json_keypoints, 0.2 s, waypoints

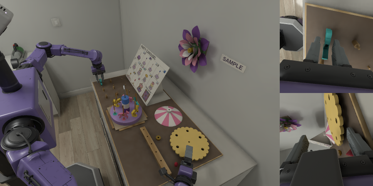R 643 -440 69, 73 66 -18, -13 -12 -98, 94. L 466 380 54, 0 0 -100, 100 -6 0, 30. Camera 280 -686 755, 35 70 -63, 89 -45 -1
{"right": {"points": [555.3, -518.6, 90.5, 650.5, -432.6, 125.0, 635.5, -446.5, 12.9]}, "left": {"points": [466.6, 380.5, 174.2, 491.2, 378.3, 54.1, 441.2, 381.5, 54.3]}}

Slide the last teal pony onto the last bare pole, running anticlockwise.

{"right": {"points": [555.2, -518.7, 90.5, 650.4, -432.6, 125.1, 635.5, -446.6, 12.9]}, "left": {"points": [466.0, 380.8, 171.0, 491.2, 378.7, 51.0, 441.1, 381.9, 51.0]}}
